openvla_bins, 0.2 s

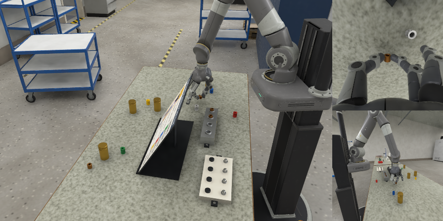R 196 -87 1639, 2 84 53, -92 23 -33, 14, tips 0 -20 176, 30 94 177, 0 17 178, -30 94 176. Base. Camera 854, -2 -84 -54

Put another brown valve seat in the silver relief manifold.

128 125 127 112 130 123 0 128 128 128 128 128 128 128 128 128 128 128 128 128 128 128
